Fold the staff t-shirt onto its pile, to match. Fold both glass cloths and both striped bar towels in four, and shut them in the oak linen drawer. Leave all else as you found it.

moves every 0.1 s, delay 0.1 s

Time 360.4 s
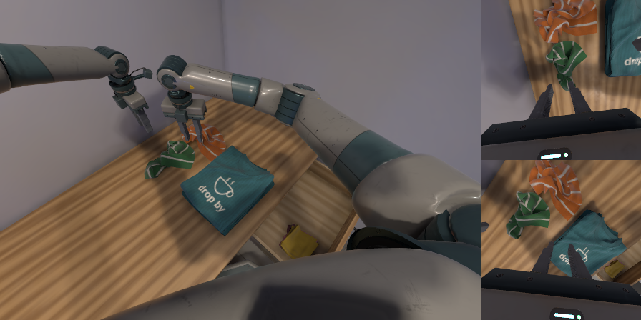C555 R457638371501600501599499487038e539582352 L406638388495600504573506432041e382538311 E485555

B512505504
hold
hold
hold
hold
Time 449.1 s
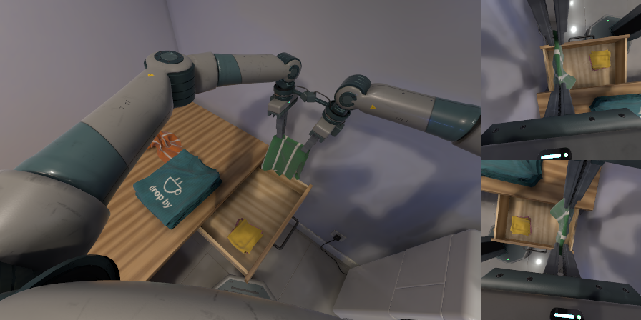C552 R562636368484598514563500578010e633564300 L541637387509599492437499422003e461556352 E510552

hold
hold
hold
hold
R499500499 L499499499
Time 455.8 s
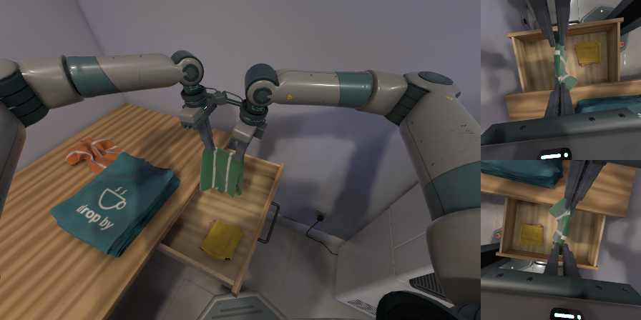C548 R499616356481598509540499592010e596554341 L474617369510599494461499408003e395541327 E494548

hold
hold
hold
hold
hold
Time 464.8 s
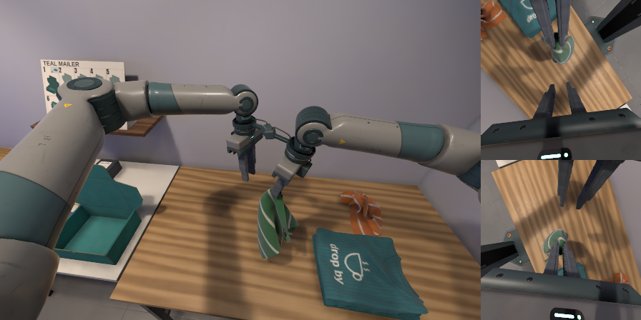C540 R529619351484598513561500580010e619556312 L507617369508599492440499420029e421542347 E508540

R501495499501505498500 L483490504499494497503
R502495500501509497500 L474494503498490495500
R503494501501511497500 L466497502497487493500
R505494503501512496500 L459500501497485492500e450509485
R507494504501512496500 L455501501497484492500e448510482
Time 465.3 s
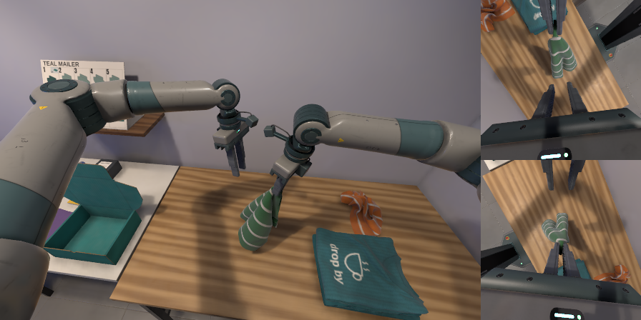C540 R530617351489598516570496571010e618554313 L496615371517598491453500412032e406543343 E508540

R508494505501513495500 L454501501497484492500e448510479
R508494506500513496500 L455501501497485492503e452511478
R508494506501513496500 L458502500497485493500e454512476
R508494506501513496500 L463503498497485493500e459510476
R507494506501513497500 L470503496497485492500
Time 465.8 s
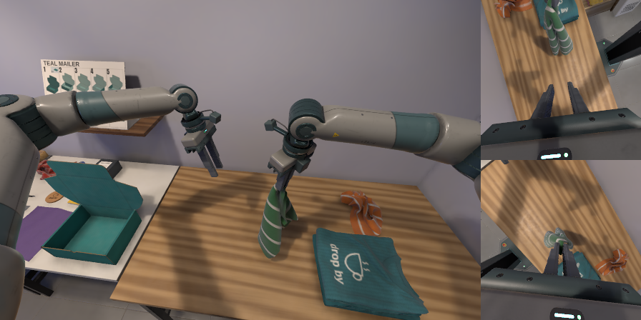C540 R534615355499598518582491556010e615550315 L477616373531595492475500403035e383547333 E508540

R504494506500514498500 L476503495498487491500
R503493506500515500500 L481504494499488490500
R502493506500516501500 L483505492500489489500
R502493506500517503500 L484507490501490489500
R502493506500517503500 L485508488501490488500
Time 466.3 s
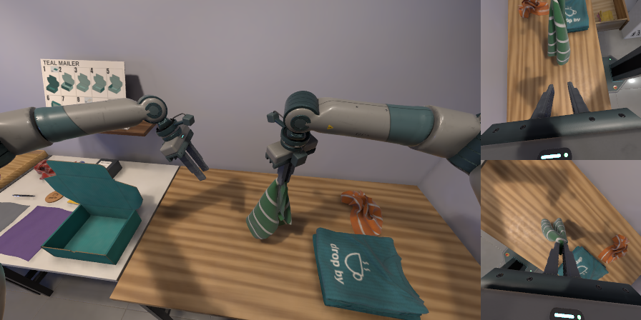C540 R535612358503599517593491535010e613548317 L467618370546589498494501400035e368553321 E508540

R502493506500517503500 L486509486501490488500
R502493506500517503500 L487510485501490488500
R502493506500517503500 L488511484501490488500
R502493506500517503500 L488512484501490488500
R503493507500517503500 L489512484501490488500
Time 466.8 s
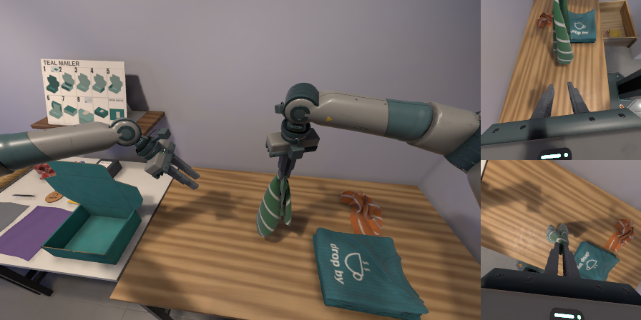C540 R536609361503599516599495509010e612548317 L461623365561579508510502400035e354559306 E508540

R503493507500517503500 L491512484501491489500
R502493506500517503500 L493513484501491489500
R502493506500518503500 L494513485501490488500
R502494506500517503500e496496502 L495512486502490488500
R502494506500517503500 L497511486502491489500
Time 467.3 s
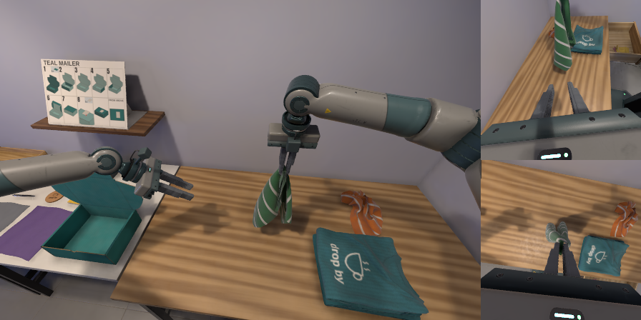C540 R536607365503599514598500482010e611547318 L457629358572567519525501403035e346563292 E508540

R502494506500517502500 L501511487503492490500
R502494505500517502500 L505512487503492491500
R502494506499517502500 L509512488504493491500
R501494505499517503500 L512512487504493491500
R501495505500515502500 L513510489504494493500
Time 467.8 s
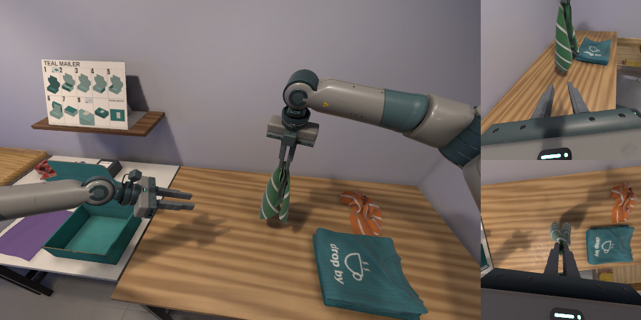C540 R537605368503599513590503457010e610546319 L459635354578554531536501407035e343567286 E508540

R500496503500512502500 L514508490503495494500
R500496502500510501500 L514505491503496495500
R500497502500509501500 L515506490502497495500
R500497502500508501500 L515505490502497496500
R500497502500508501500 L514505492502497496500
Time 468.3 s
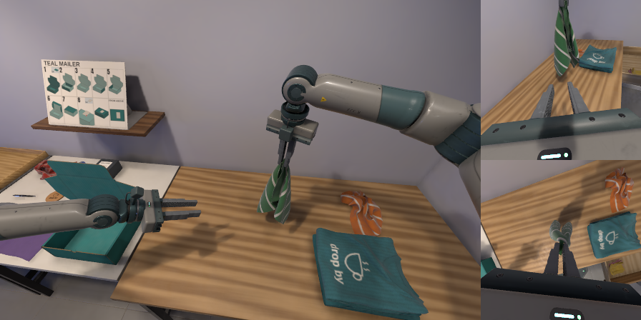C540 R536604370503599512582505443010e608546319 L465639350580547538542501409035e344574284 E508540

R500497501500508501500 L513505493502497496500
R501497501500508501500 L513505493503497496500e504530490
R501497502499509502500 L516506492503496495500e506536488
R500496503499510502500 L519507491503495495500e508542485
R500496503499511502500 L522508490503495494500e512548483
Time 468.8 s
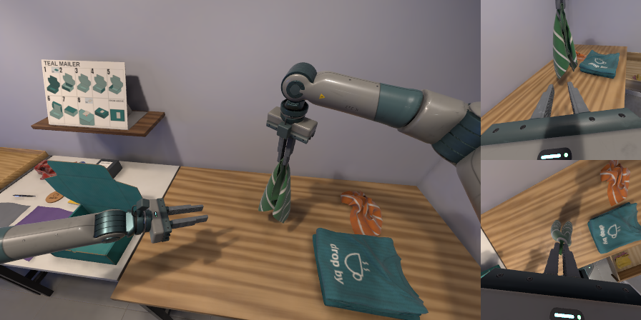C540 R536603372502599510573506432010e607545320 L471642347581540543547501412035e346589279 E508540

R499496503500512501500 L525509489503494494500e517554479
R499496503500513501500 L527509489504494493500e522559476
R499496503500512501500 L525508490503495494500e522553477
R500497502500509501500 L519506493503496495500e518540482
R501498501500505501500 L511503495e512522490
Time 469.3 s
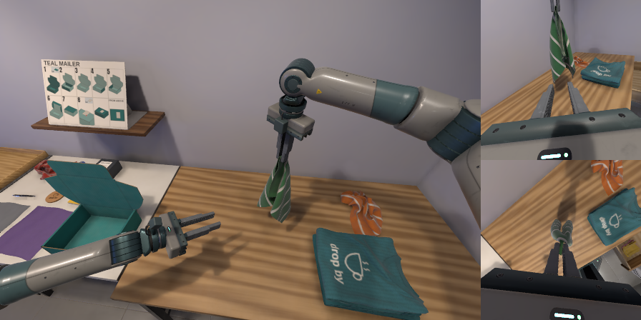C540 R535601374502600509560506420009e605545321 L481646343581530551553500415035e353611269 E508540

R501499499 Le506510496
L502500498
hold
L501499499
hold
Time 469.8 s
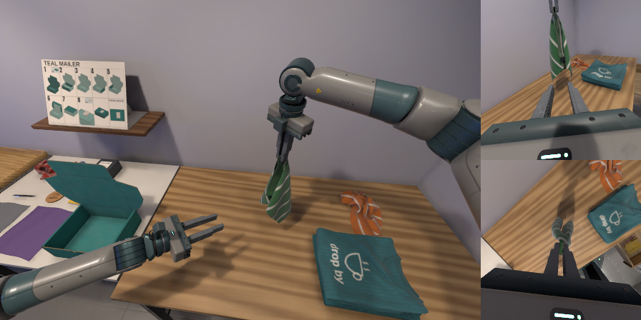C540 R535601374502600509558506419009e605545321 L482646343581529552554500416035e354614267 E508540

hold
R502499499 L502499499
R503499498 L503499499
hold
L502499498
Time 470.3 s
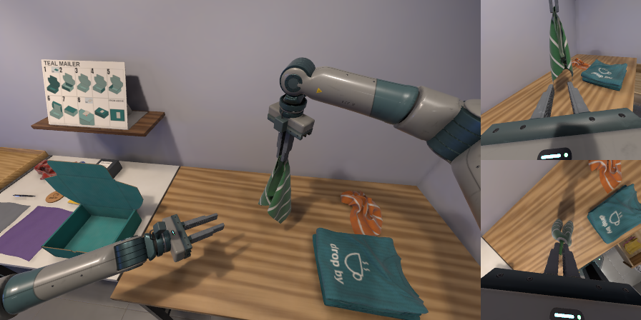C540 R536601374502600509558506419009e605545321 L483646343581529552554500416035e355614267 E508540

hold
hold
R501499499
hold
hold
